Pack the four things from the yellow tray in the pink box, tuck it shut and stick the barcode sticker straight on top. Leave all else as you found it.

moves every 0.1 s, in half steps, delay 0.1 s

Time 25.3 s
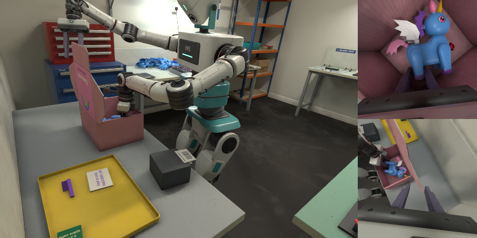C525 R379548512501593463400500498050e435519572 L444626470491600500495500600037e505556420

hold
L500494500
L500486500
L500466500
L500438500
L500416500
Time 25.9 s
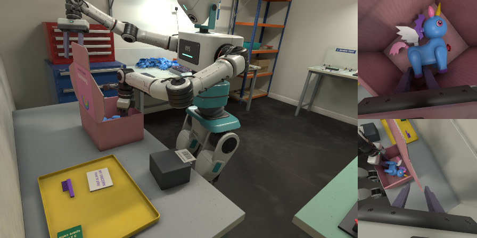C525 R379548512501593463400500498050e435519572 L444620470491600500495500600037e505554420

L500406500
L502402493498498501500
L501402481499498502500
L501412462499496504500
L502428439500494506500
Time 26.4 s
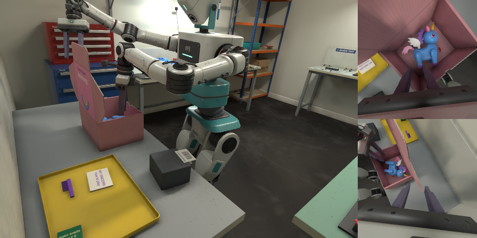C525 R379548512501593463400500498050e435519572 L444594467489599499494500600037e504542417

L505446419498492509500
L508466408497490509500
L510484403497490511500
L514498400499490511500
L516508399499490511500
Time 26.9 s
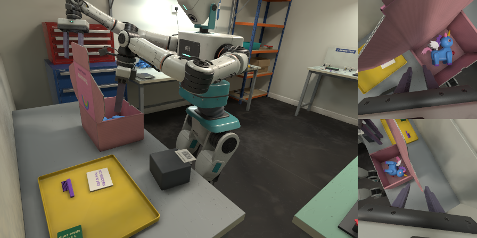C525 R379548512501593463400500498050e435519572 L446583444479598496485500599037e517536405

L516516399497490511500
L516520401495490512500
L515526404495488512500
L511530405496486514500
L508536403496486514500
